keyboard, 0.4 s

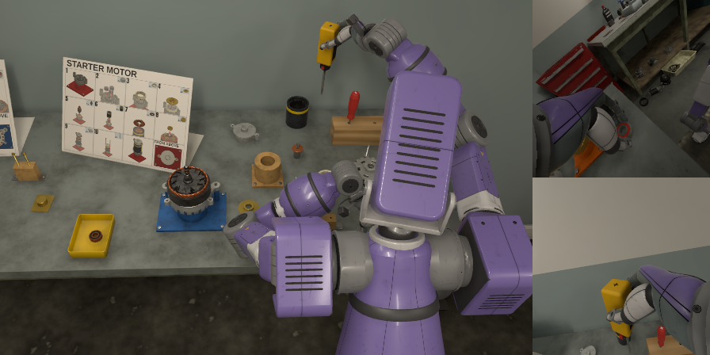R 181 724 1166, -64 71 30, 30 -13 95, 34, tips 24 28 127, 21 79 127, 3 75 128, -13 71 123. L 319 1101 814, 0 100 0, -98 0 19, 27, tips 15 -25 124, 24 -67 126, 6 -67 125, -10 -41 57. Base. Camera 1151, 2 73 68, 100 -2 0

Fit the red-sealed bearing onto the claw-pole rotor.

R> x15 L> a78 r33 w18 q6 x15 thumb 0 -5 -2 index -1 2 -1 middle 0 1 -1 ring 0 -1 -1
